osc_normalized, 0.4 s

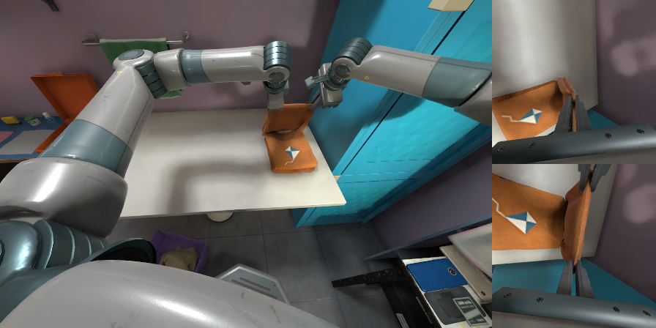R 796 -50 205, 55 14 -82, 76 34 56, 8. L 728 108 205, 57 7 -82, 76 33 56, 7. Base. Head 18 50. Camera 130 24 569, 61 20 -77, 31 -95 0

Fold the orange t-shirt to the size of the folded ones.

[0.121, 0.047, 0.030, 0.005, -0.006, -0.001, 0.90, 0.120, 0.051, 0.036, 0.007, -0.015, 0.010, 0.91, 0.000, 0.000, 0.000, 0.000, 0.000]
